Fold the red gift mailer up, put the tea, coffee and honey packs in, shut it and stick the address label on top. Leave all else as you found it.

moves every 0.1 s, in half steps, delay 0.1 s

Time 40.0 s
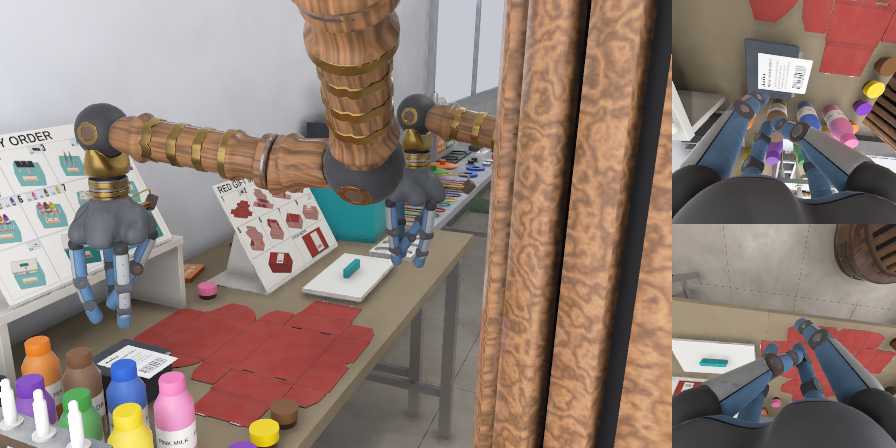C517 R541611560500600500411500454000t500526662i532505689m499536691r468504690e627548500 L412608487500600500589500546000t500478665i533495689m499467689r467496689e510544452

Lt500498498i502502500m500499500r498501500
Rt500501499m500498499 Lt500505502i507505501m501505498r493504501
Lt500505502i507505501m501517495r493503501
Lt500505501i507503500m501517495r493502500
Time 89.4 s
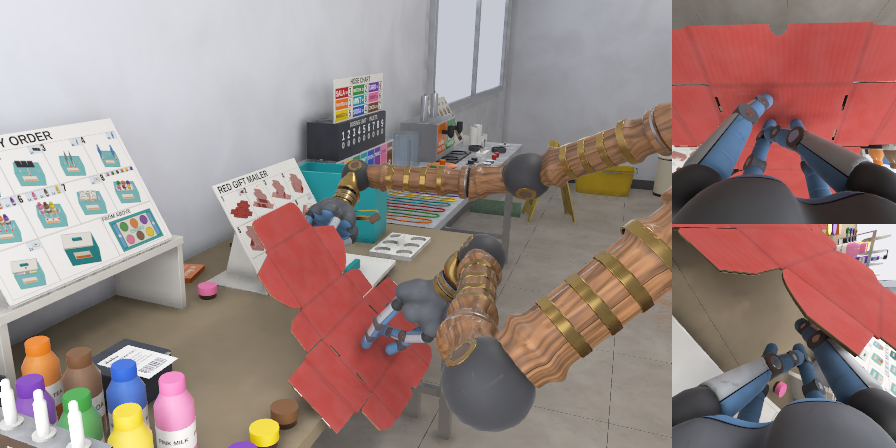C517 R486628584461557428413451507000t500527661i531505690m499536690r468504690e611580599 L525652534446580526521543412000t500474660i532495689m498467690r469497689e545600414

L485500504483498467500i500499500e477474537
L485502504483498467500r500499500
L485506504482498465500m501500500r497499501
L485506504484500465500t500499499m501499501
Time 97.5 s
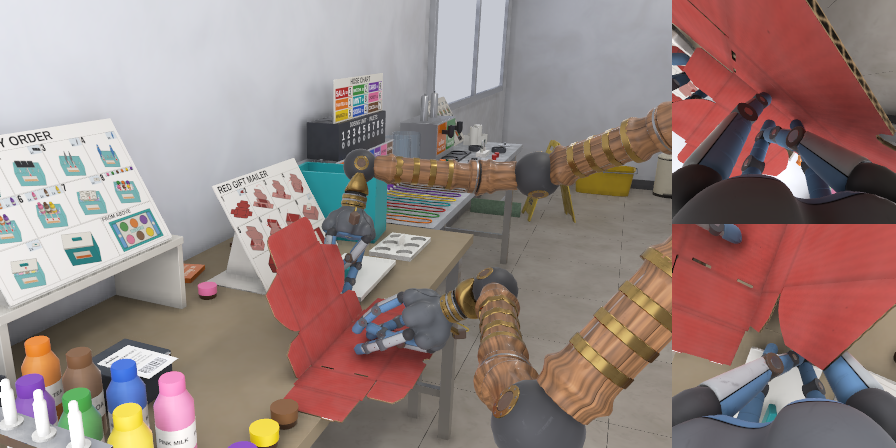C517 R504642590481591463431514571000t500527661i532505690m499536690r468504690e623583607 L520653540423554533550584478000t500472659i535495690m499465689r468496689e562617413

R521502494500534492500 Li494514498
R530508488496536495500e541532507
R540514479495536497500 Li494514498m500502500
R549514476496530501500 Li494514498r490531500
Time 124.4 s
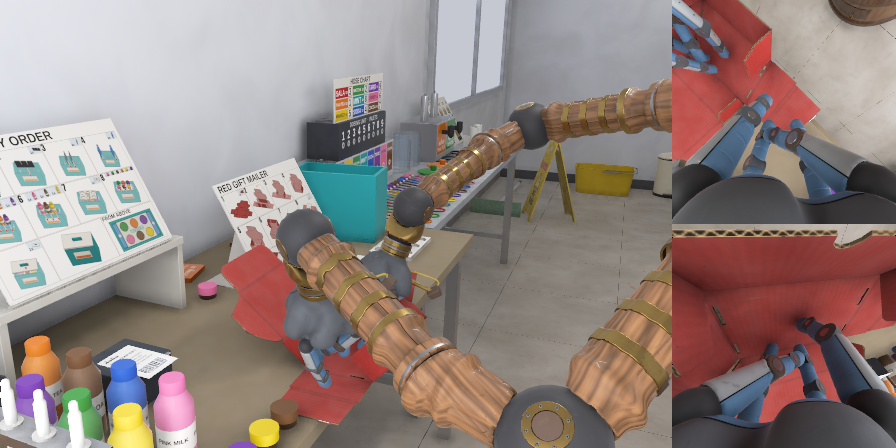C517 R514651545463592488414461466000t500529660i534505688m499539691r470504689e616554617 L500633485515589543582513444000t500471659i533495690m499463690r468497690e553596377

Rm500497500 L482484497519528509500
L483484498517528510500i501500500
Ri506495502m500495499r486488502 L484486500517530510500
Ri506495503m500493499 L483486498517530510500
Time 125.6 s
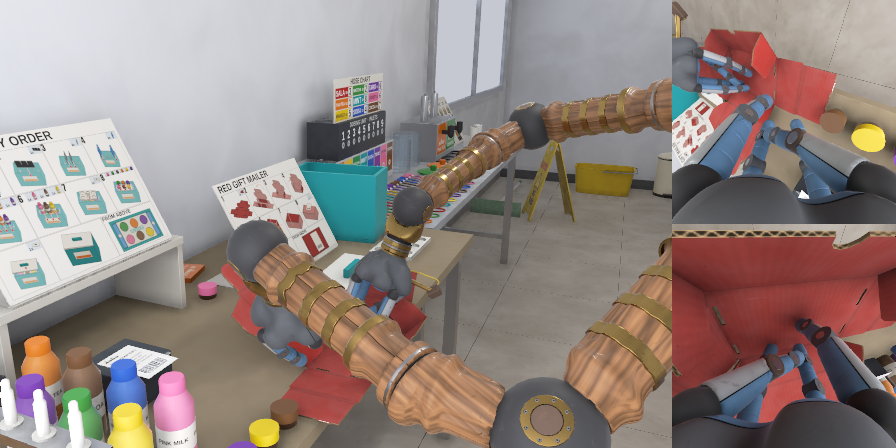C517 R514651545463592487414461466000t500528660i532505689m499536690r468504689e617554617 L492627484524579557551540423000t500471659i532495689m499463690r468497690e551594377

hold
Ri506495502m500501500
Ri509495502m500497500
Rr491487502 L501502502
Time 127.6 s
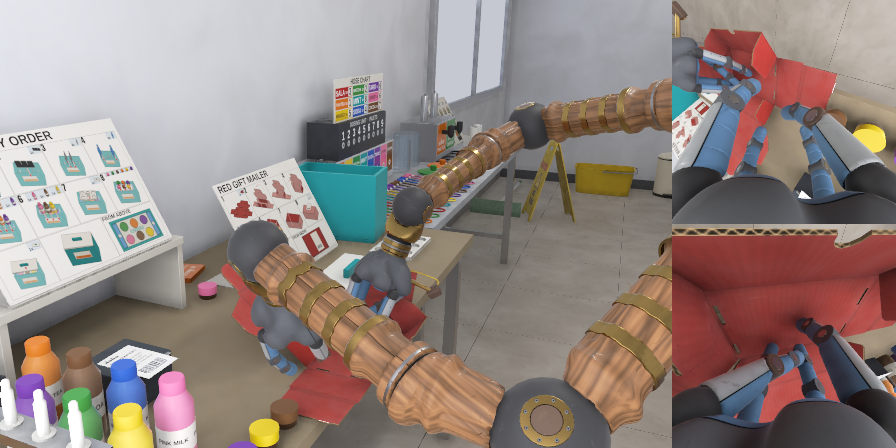C517 R514651545463592487414461466000t500528660i533505689m499537691r469504689e617554617 L493627484524579557551540423050t500511680i562500691m500441688r443500691e551594377

Ri512495503m500495499 Lt500512503i511500499m500493498r488500499
Ri511495503 L501502504502504501500t500512503i511500499m500493498r488500499
Ri510495503r485487503 L501508510507510504500t500512502i512500498m500494498r488500499
Ri508495502 L500512516512514507500t500512502i511500498m500494498r487500498
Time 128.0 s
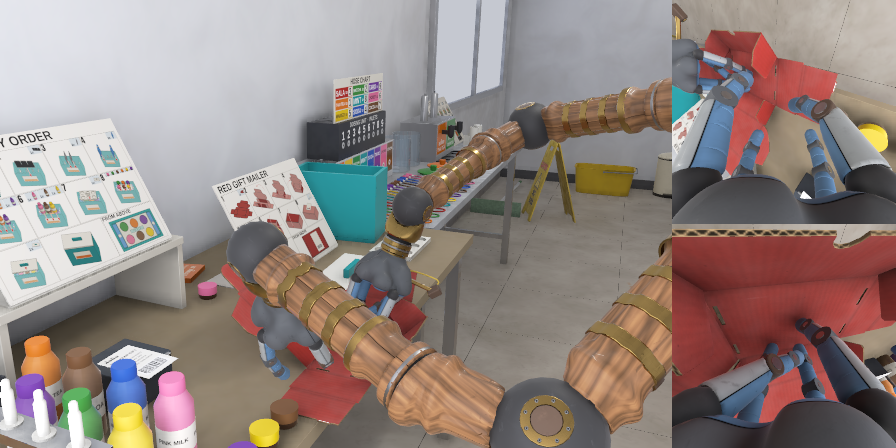C517 R514651545463592487414461466000t500528660i532505689m499536690r469504690e617554617 L493628485525578558547542423073t500526684i575500690m500433686r429500690e552595377

Ri508495502m500497499 L501514518514516506500t500512500i511500498m500494498r488500498
Rt500500499r484487502 L500514516514516506500t500509498i512500497m500494497r488500498
Rr482487502 L498514517514516506500t500509498i512500497m500494497r487500497
Rm500499499r483488502 L501514518514516506500t500509497i512500497m500494497r488500497e497506513
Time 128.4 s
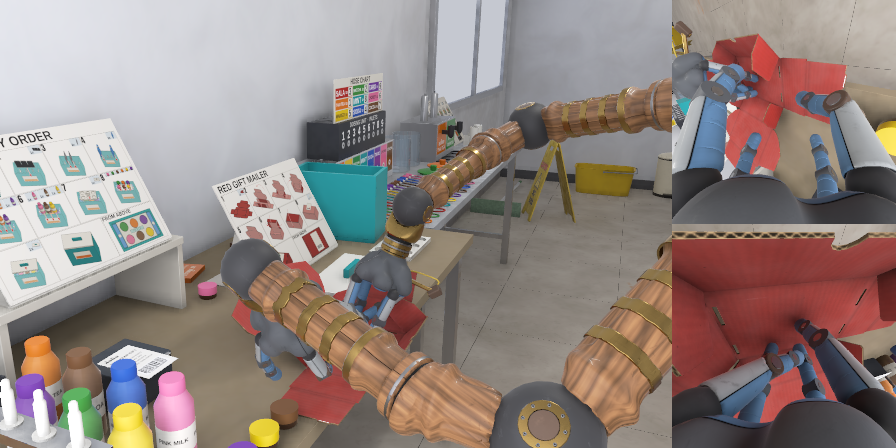C517 R514651545463592487415461466000t500527660i530505689m499535690r469503690e617554617 L492630488529572563535553423092t500539683i589500686m500427683r414500687e552598381

Rt500501499 L501516518514516506500t500507497i513500496m500496497r489500497e497506513
Ri510495502m500499500r485488502 L503518518516516506500t500503497i512500496m500499498r488500496e500510516
Ri511495502m500503501r483487502 L505520519517516508500i511500496m500502498r488500496
Rr484487502 L508520521517516508500i511500495m500504498r488500496
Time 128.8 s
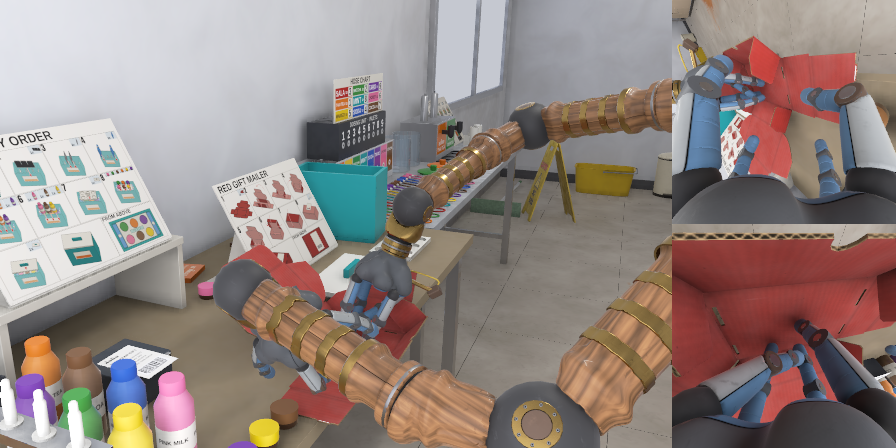C517 R514651545463592487414461466000t500528660i531505689m499537690r469504690e617554617 L493634493534566567523564426101t500545679i603500682m500425680r400500683e553600384

Rt500502499m500498500r482488502 L508522521519516507500i511500495m500503499r488500495
Rm500498500r481488502 L507522519519516507500i511500495r489500495
L507522519519516507500i512500494r490500495
Ri509496503m500497500 L508522523516516506500i511500494r489500495
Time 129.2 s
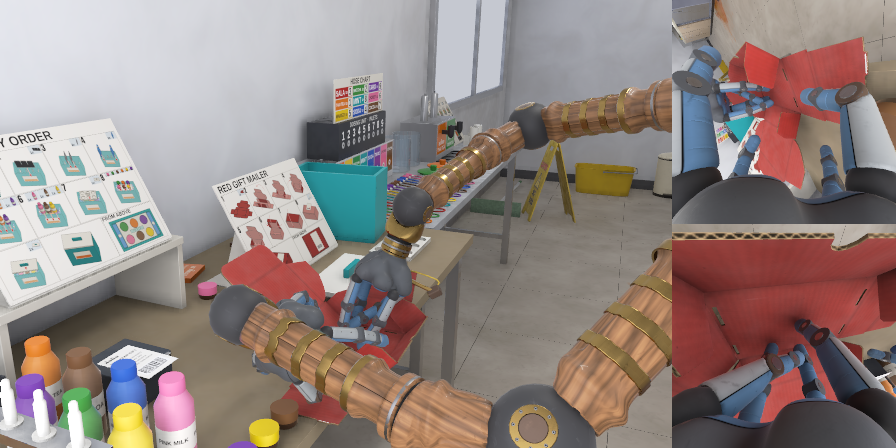C517 R514651545463592487415461466000t500529660i531505689m499538691r469504690e617554617 L495639497539558571510575434098t500545679i617500676m500427679r386500678e554603389

Rm500496499r483488502 L510520528516512504500i510500494r490500494
Ri511496503m500494499r481487501 L513516534513508503500i510500494r490500494
Ri512495503r483487501 L517514539513506501500i510500493r491500494
Ri510495502r480487501 L517512541510504499500i510500493r490500493
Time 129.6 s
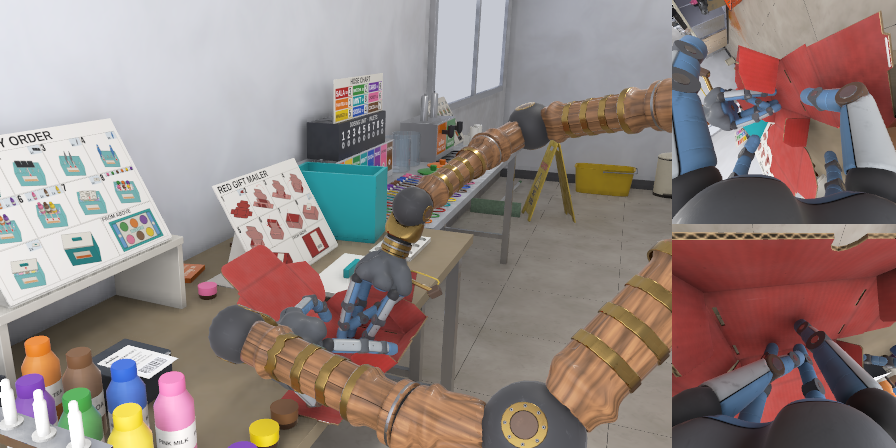C517 R514651545464592486415461466000t500528660i529505689m499537691r469504690e617554617 L498642504544551574503582442098t500545679i629500669m500427679r375500671e554606395

Ri513495502r480487501 L518508543506502498500i509500493r490500493e496504522
Ri514495502r479487501 L518504545502500499500i507500495r490500493e495500520
Rr479487501 L519502547r492500494e498502521
Ri515495502r478488500 L516502537i502500498
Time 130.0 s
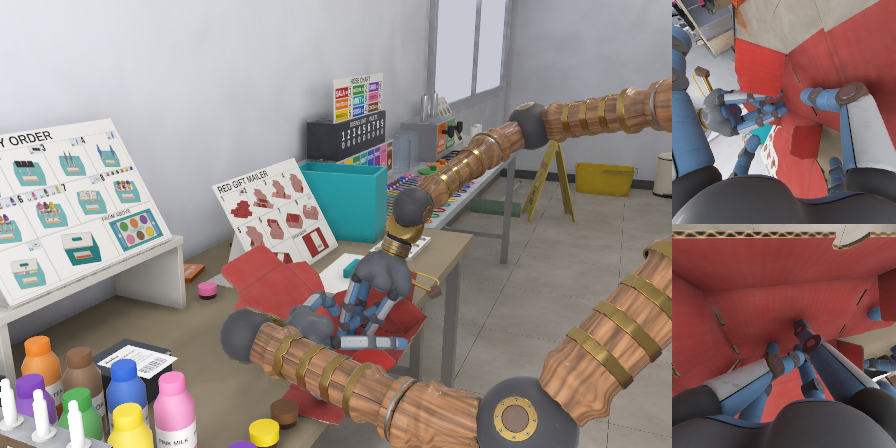C517 R514651545463592487415461466000t500528660i529505689m499537691r470504690e617554617 L501643514545548575503583444098t500545679i638500662m500427679r363500663e554607399

Rt500501499r477488500
Ri515495502m500496499
Ri516495502 L500500500
Rt500500499i517495502r484488502
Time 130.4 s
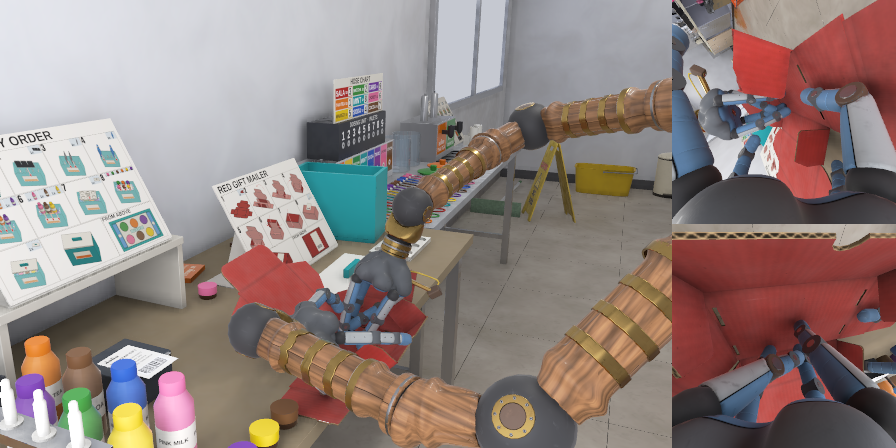C517 R514651545464592486414461466000t500528660i528506689m499537691r464503687e617554617 L502644516545549575503583444098t500545679i638500662m500427679r361500661e554607400

Ri518495502m500497499r485488503 L501500502500504500500
Ri519495502 L500500500500508500500
Rt500502498i519494501r486488504 L500500500500508500500
Ri520494501m500499499r486488504
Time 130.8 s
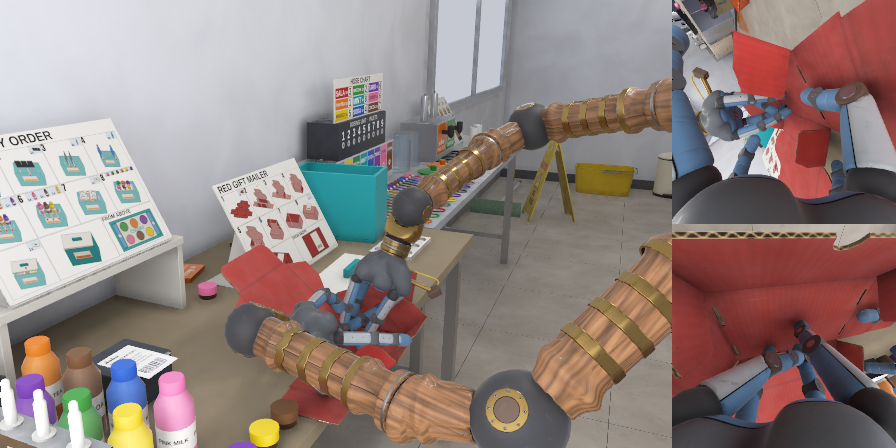C517 R514651545464592486414461466000t500527660i529506690m499536690r463503687e617554617 L502644516548548573501583444098t500545679i638500662m500427679r361500661e552606402

Rr487488504 L501498502
Ri515494500r487488504
Rt500496504i514494502m500497500
Rt500496504r479488504 L500500500r511500508
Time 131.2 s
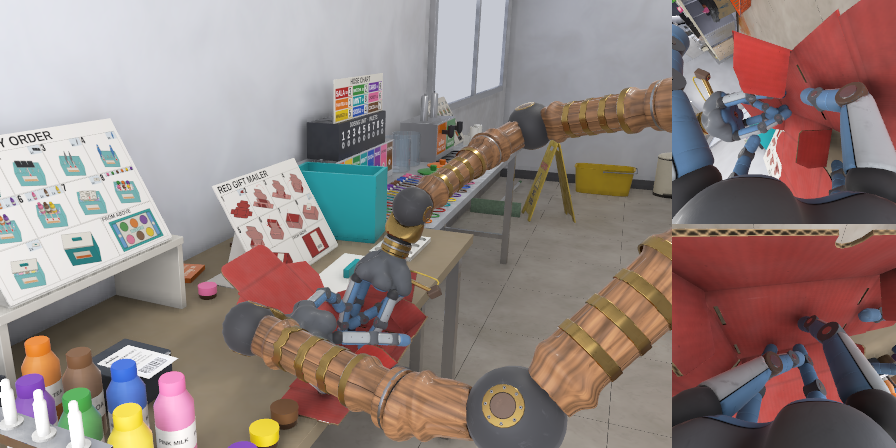C517 R514651545463592488414461466000t500528660i539505688m499536689r467503689e617554617 L502643516548548573501583444098t500545679i638500662m500427679r361500661e552605402

Rt500497503r483488503 Lr514500509
Rt500501499i509495503r485488503 Lr515500509
Ri508495503m500498500 Lr515500508
Rt500500501i507495503 Lr515500507
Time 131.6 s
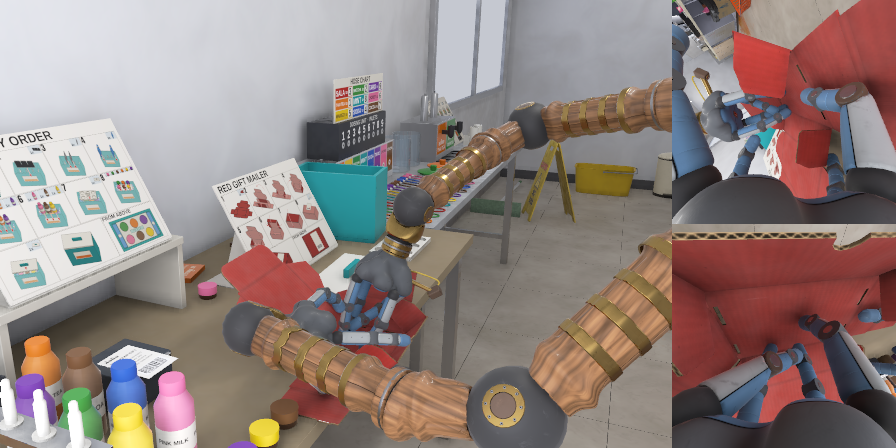C517 R514651545463592487414461466000t500526662i538505688m499535690r467503690e617553617 L502643516548548573501583444098t500545679i638500662m500427679r377500671e552605402

Rt500501499i507495503r484488502 Lr516500507
Rt500501499i507495503r486488502 Lr516500506
Rt500502498i507495502r488488501 Lr516500505
Rt500506495m500497499r490488501 Lr516500505
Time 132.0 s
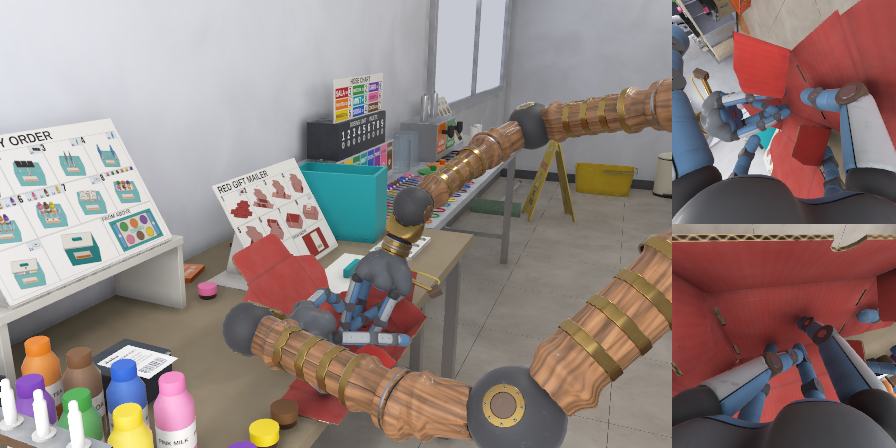C517 R514651545464592486414461466000t500526662i536505690m499535690r467503690e617553617 L502643516548548573501583444098t500545679i638500662m500427679r395500679e552605402

Ri507496502r486488501 Lr516501504
Rt500504497i502496501 Lr516501503
Rr487488502 Lr514501502
Ri504496501m500497500r488488502
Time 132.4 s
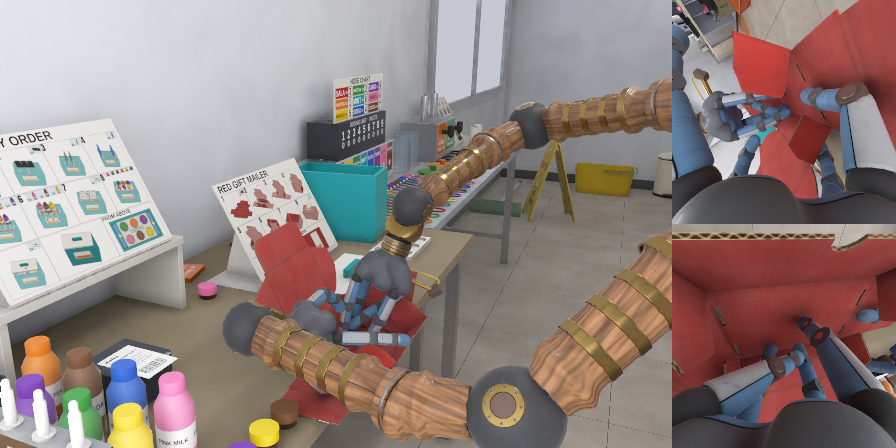C517 R514651545464592486414461466000t500528661i535505690m499536690r465503690e617554617 L502643516548549573501583444098t500545679i638500662m500427679r410500682e552605402

Ri503496501r486488502
Rr489488502
Rt500502498i502496501m500496499
Rm500497499 L502502499501500502500
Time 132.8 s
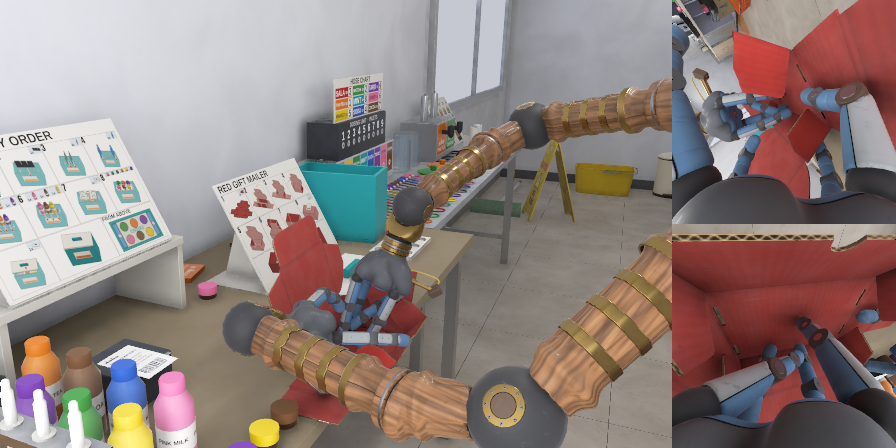C517 R514651545464592486414461466000t500528661i535505690m499537691r466503690e617553617 L502643516548549573500583444098t500545679i638500662m500427679r414500683e552605402

Rt500501499r490488501 L501502498506498513500
Rt500502498i500496500m500496499 L503500495508498523500
Ri498496499m500497499r490489501 L505498495509496526500
L505500496509496526500
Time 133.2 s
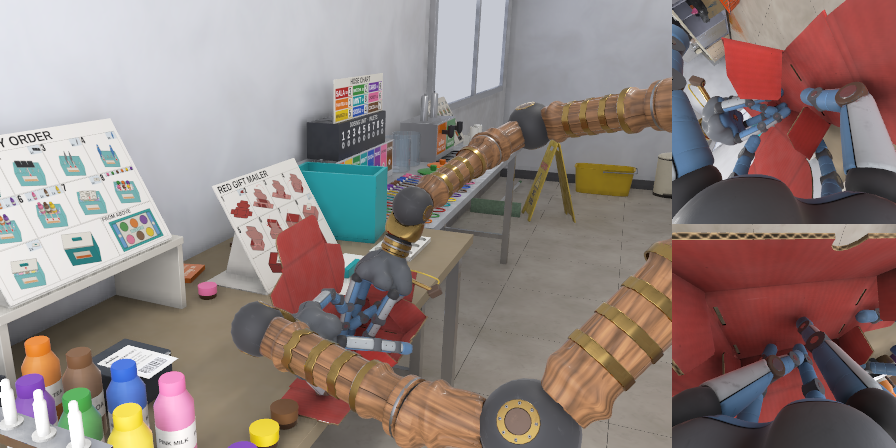C517 R514651545464592486414461466000t500528661i534505690m499536690r465503690e617553617 L502644515540551576489585449098t500545679i638500662m500427679r415502683e557610398

Ri501496500 L505506496508498523500e526518482
Rm500499500 L501508498504500515500
Rr493489502 L500506500501500510500
Ri500496500 L502506499502500506500t500500499
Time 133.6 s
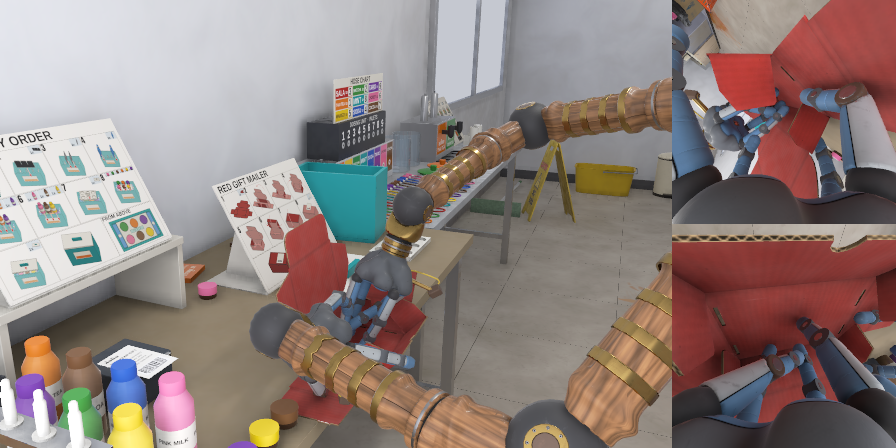C517 R514651545464592486414461466000t500528660i535505690m499537690r466503690e617554617 L503645515532553578478585451097t500544679i638500662m500427679r415502683e561612395

Ri499496500r494489501 Lt500501499
L500504500t500502499
Ri498495500 L500504500502500499500t500505500
Rt500502498i497495499m500497500 Lt500507501
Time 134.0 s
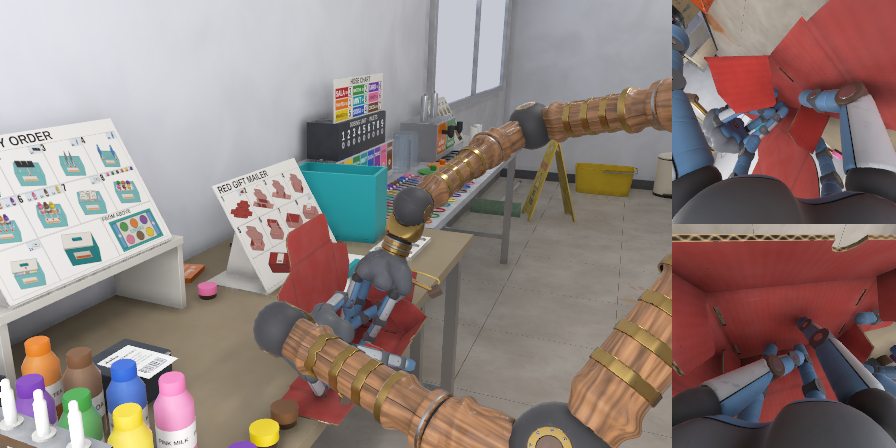C517 R514651545464592486415461466000t500528660i535506690m499537690r466504690e617554617 L503645515531554578477584451095t500543678i638500662m500427679r415502683e562613395

Ri498495499r494489501 Lt500509502i490500507
Rm500496499 Lt500509503i489500508
Ri496495499r495489501 Li485500509
Rt500501499 Li485500508
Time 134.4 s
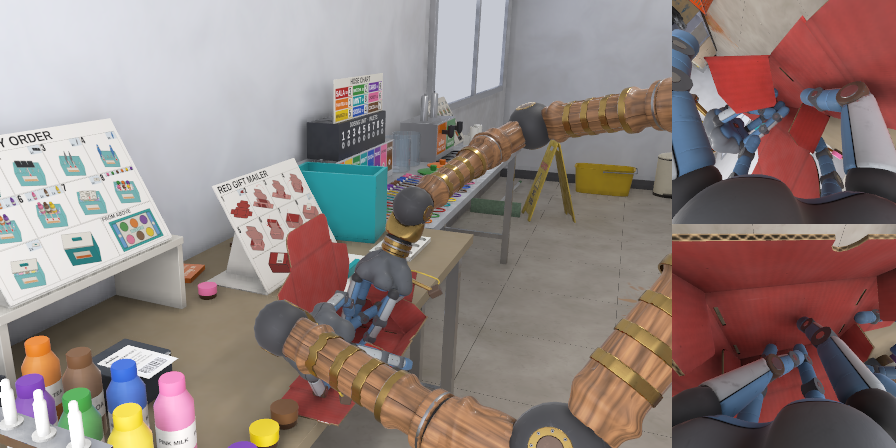C517 R514651545463592487414461466000t500528660i534505690m499536690r467504690e617554617 L503645515531554578477584451098t500545679i628500669m500427679r415502683e562613395

Rt500501499i496495499r495489501 Lt500506502i485500507
Ri495495499 Lt500504502i484500507
Rt500501499r495489501 Lt500502500i484501506
Ri498495500 Lt500500499i484501505
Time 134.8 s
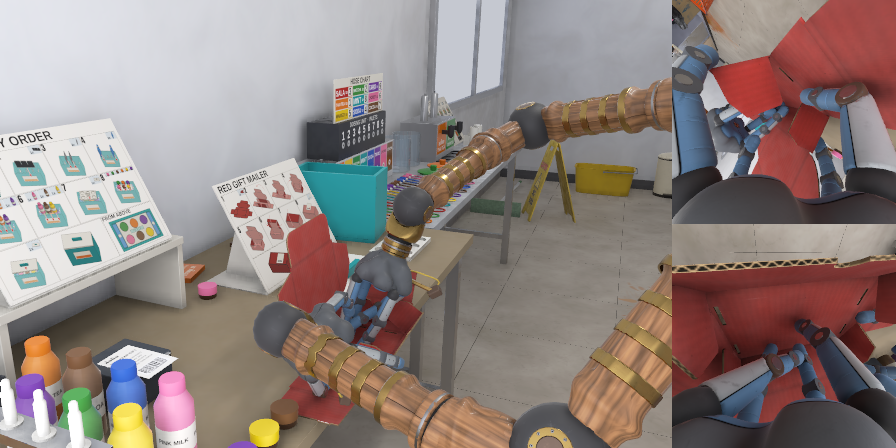C517 R514651545463592487414461466000t500527661i530505689m499536690r467503690e616553617 L503645514531554578477584452097t500544679i610500677m500427679r415501683e562613395

Ri498496500 Lt500499498i484501505
hold
Ri501496501r495489501
Ri503496501
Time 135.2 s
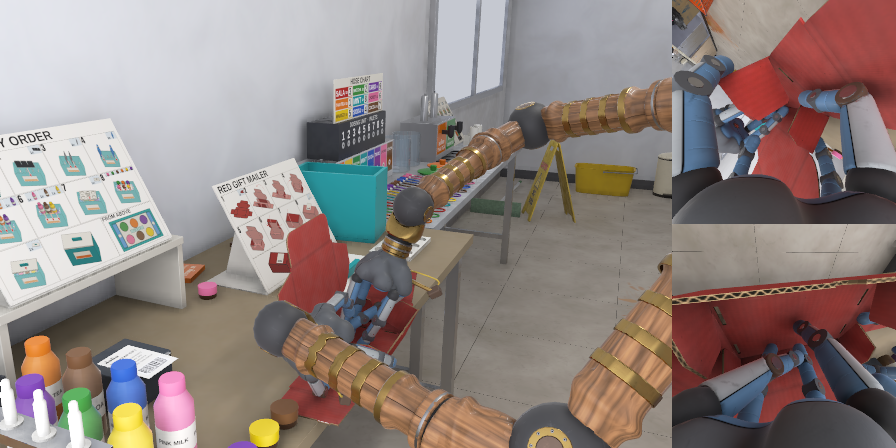C517 R514651545463592488414461466000t500527661i528505689m499536690r467504690e616553617 L503645514531554578477584451094t500541677i597501681m500427679r415501683e562613394

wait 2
Ri505496501
R506522498i506496502r495489501
R508490500496504495500
R514450498497506497500i507496502e505474511
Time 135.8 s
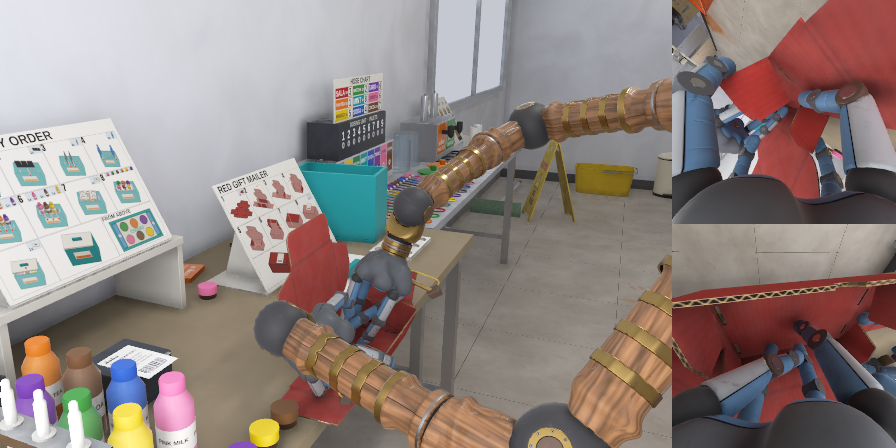C517 R514651545464592487414462466000t500527661i529504689m499536690r467503690e617553617 L503645515531554578477584451094t500541677i596501681m500427679r415501683e562613394

R524414498498512501500i504500500r498495500e514456521 Lt500506503r504500500
R537402500499518502500i498503499r503507499e524454527 Lt500509504r506501500
R547418504495524505500i499504499r504510499e535472528 Lt500511505r507501500
R552440509491530507500i498503499e543490528 Lt500510503
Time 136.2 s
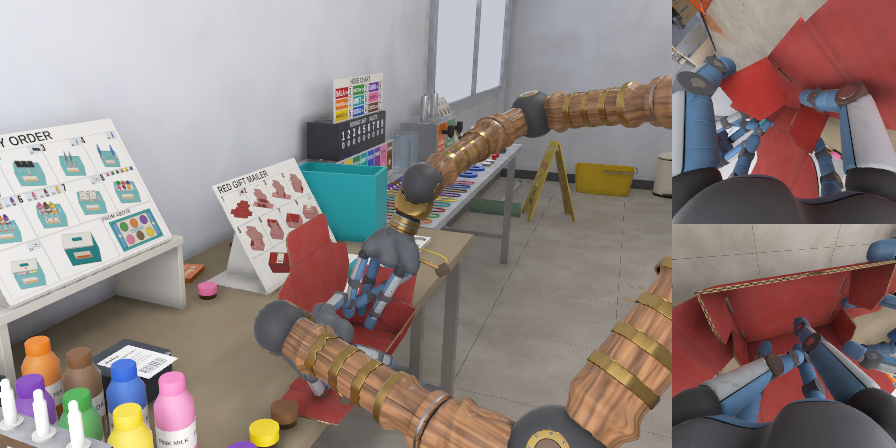C517 R520634545461592490412460476000t500527661i528503689m499536690r466497690e623544623 L503645514531554578477584451096t500544679i596501681m500427679r417501683e562613394

R555466512489534507500i498501499 L501504502t500511503
R556488516489534507500i507500501 Lt500511501i498499500r503500501
R556498516489534507500
R554500516488534508500
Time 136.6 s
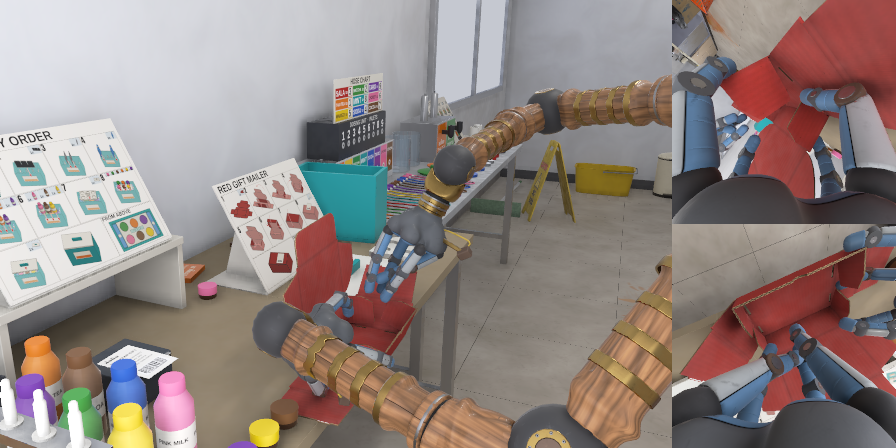C517 R531627548454589494411454501000t500527661i521505687m499536690r467503690e635549629 L503645515531553579477585452097t500545679i595501681m500427679r420502683e562613394

R554498514488534508500e558542515
R556498514489534507500e555538512
R554500514489534507500
R552502515488532508500
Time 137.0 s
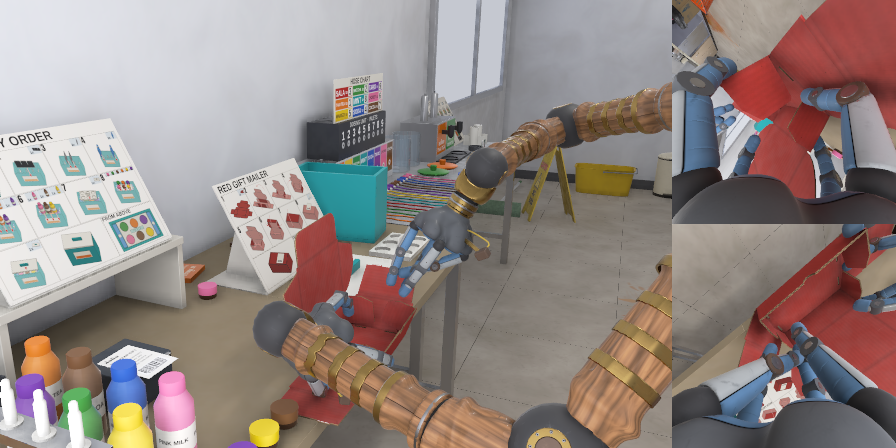C517 R543627552448585499418450528000t500527661i524505688m499536690r467503690e649559632 L503645515531553578477584452098t500546679i595501681m500427679r420502683e562613394

R545508519486530508500
R537518521482528509500
R529528523478528510500e583560494
R523532525478526512500
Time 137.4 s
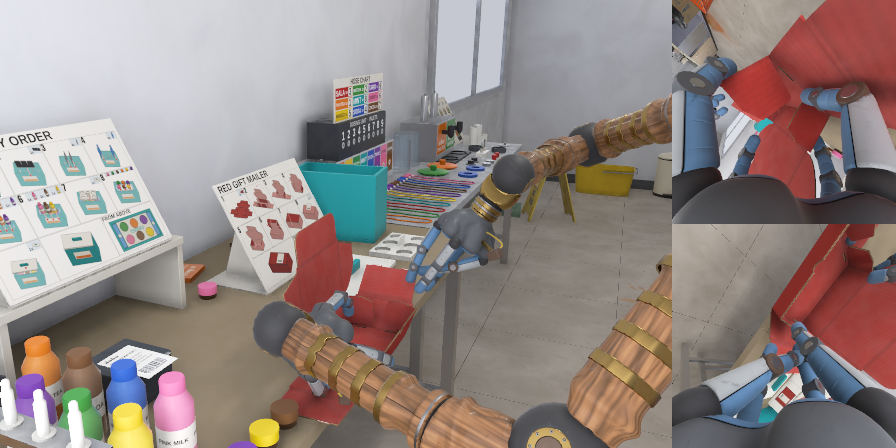C517 R552629556442582500430451552000t500527661i524505688m499536690r467503690e666572632 L503645515531554578477584452098t500545679i595501681m500427679r420502683e562613394

R521534525477524513500
R523534525477524513500
R523534525477524513500
R521534523477524513500
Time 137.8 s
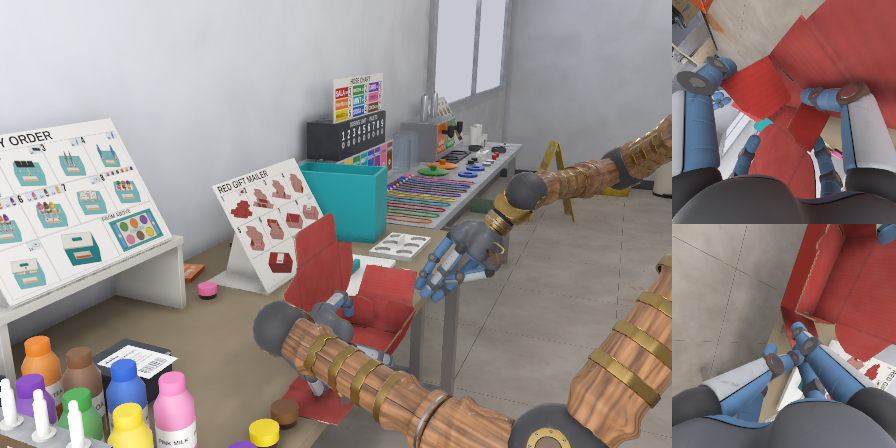C517 R556636562435576498447456572000t500527661i524505688m499536690r467503690e687586626 L503645515531554578477584451098t500545679i595501681m500427679r420502683e562613394

R521534523477524513500
R523534525477524513500
R523534525477524513500e581544447
R517532524477524513500e569538448
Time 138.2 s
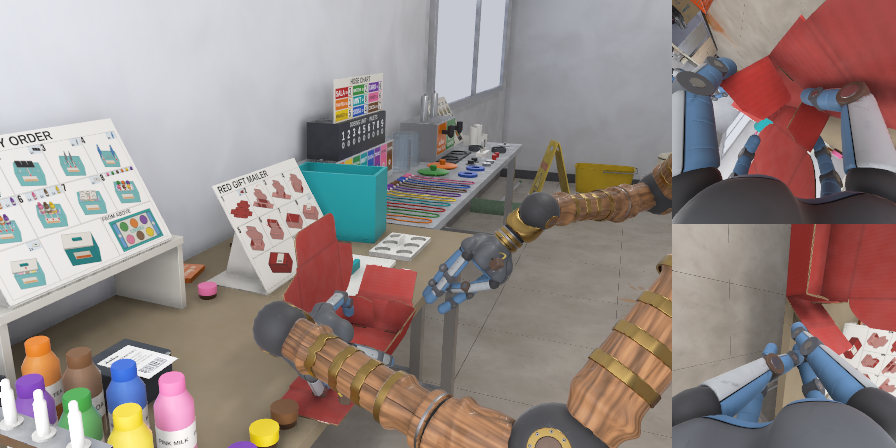C517 R561644568428569497465467588000t500527661i524505688m499536690r467503690e707598615 L503645515531554578477584451098t500545679i595501681m500427679r420502683e562613394

R493528529481516514500
R470524533486506516500
R468516527491502513500
R479510516496502507500
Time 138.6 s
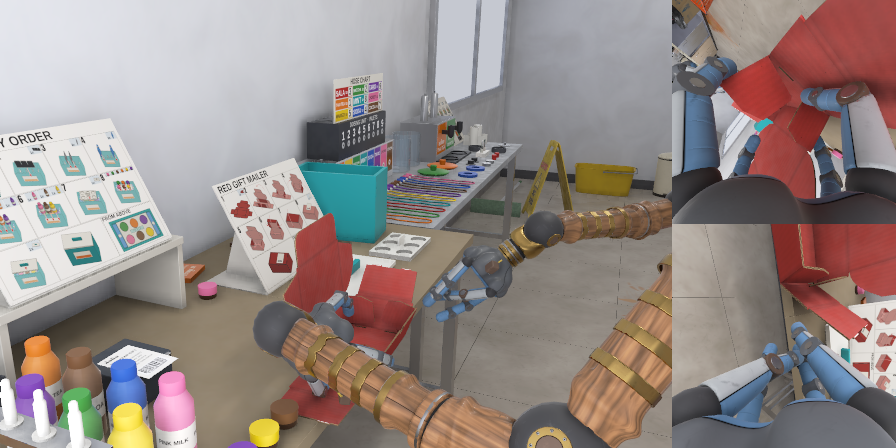C517 R557649574420560496477476594000t500527661i524505688m499536690r467503690e712602609 L503645515531554578477584452098t500545679i595501681m500427679r420502683e562613394

R491502507499500504500
R498500501
hold
hold
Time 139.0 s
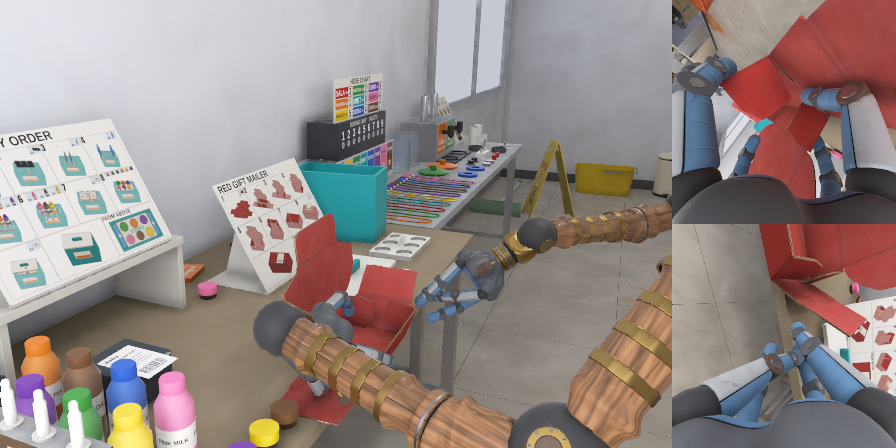C517 R555650576419558495478477595000t500527661i524505688m499536690r467503690e712603608 L503645515531554578477584451098t500545679i595501681m500427679r420502683e562613394

Lt500499500i497499499
R500498500 Lt500498500i487498502
Lt500497500
Li490500502r505501500
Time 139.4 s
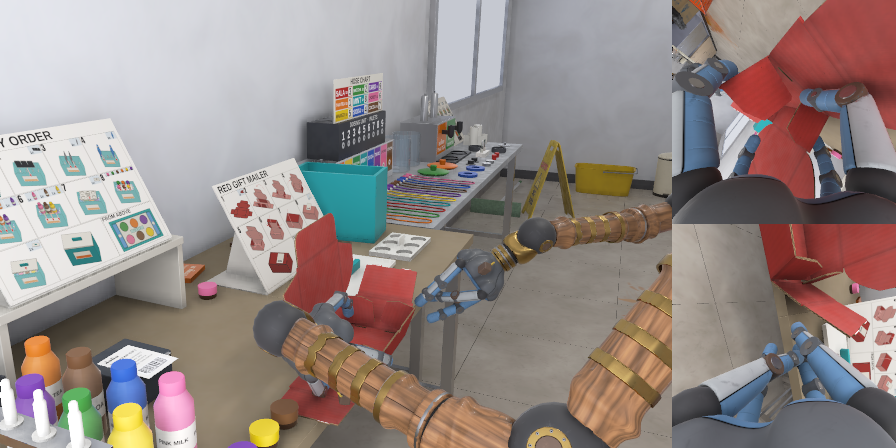C517 R555650576419558495478477595000t500527661i524505688m499536690r467503690e712603608 L502645515531554578477584451095t500543679i589499682m500427679r420501684e562613394

Lt500501500i496501501r507501500
Lt500503500i498502500
Lt500506500
hold
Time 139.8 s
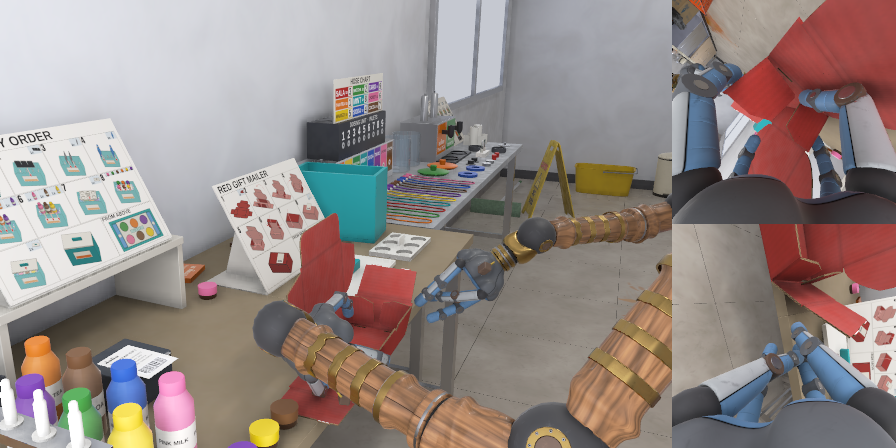C517 R555650576419558495478477595000t500527661i524505688m499536690r467503690e712603608 L502645515531554578477584451096t500543678i587500682m500427679r422501683e562613394

hold
hold
Lt500500501i496499499
Li484499501
Lt500501502
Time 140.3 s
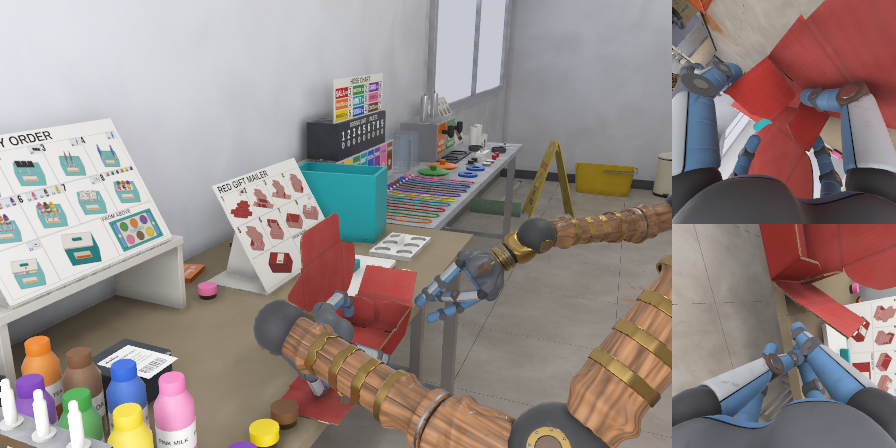C517 R555650576419558495478477595000t500527661i524505688m499536690r467503690e712603608 L502645515531554578477584451097t500544679i587500681m500427679r423502683e562613394

Lr505501500
Lt500504501i493502501r507501500
Lt500505500i496502500r508501500
Lt500507499
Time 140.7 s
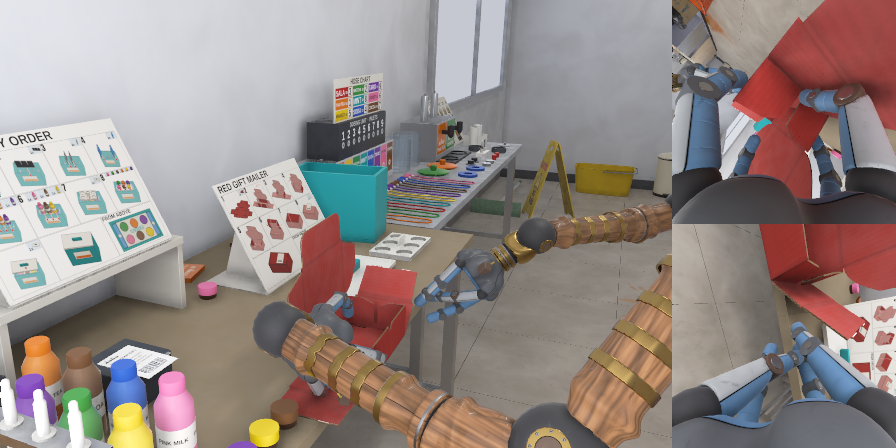C517 R555650576419558495478477595000t500527661i524505688m499536690r467503690e712603608 L502645515531554578477584451096t500543679i578499683m500427679r424501683e562613394

hold
hold
Lt500500501
L501506498t500499502
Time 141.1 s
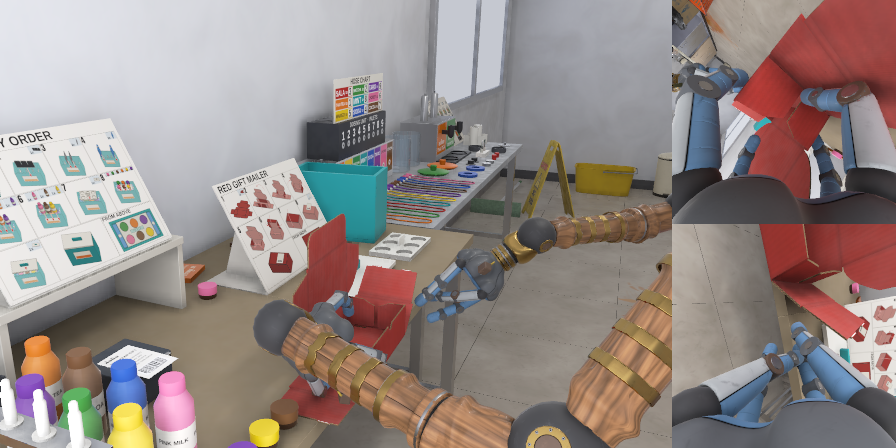C517 R555650576419558495478477595000t500527661i524505688m499536690r467503690e712603608 L503645515531554578477584451098t500545678i578501683m500427679r426503683e562613395

Lt500499502
R503498497
R514498496 Lt500502501i496502500r505502500
R522500498 Lt500504500
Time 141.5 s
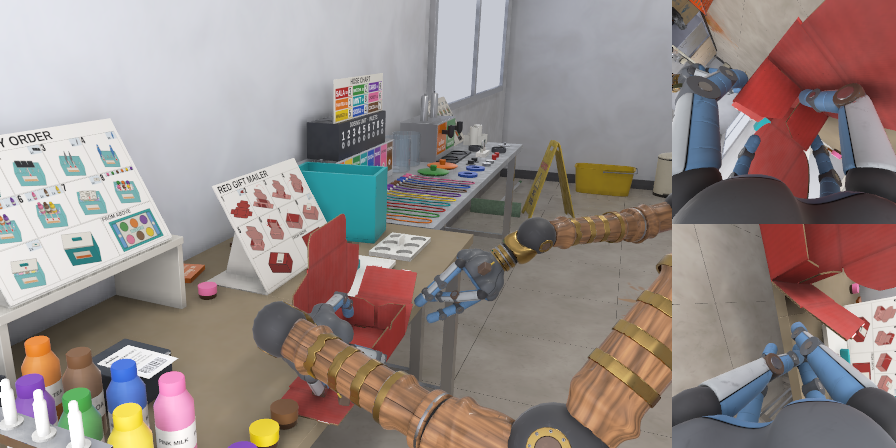C517 R556650575419558495478477595000t500527661i524505688m499536690r467503690e713603608 L502645515531554578477584451095t500542680i578499683m500427679r426501683e562613394

R518498499
R508498498
hold
hold
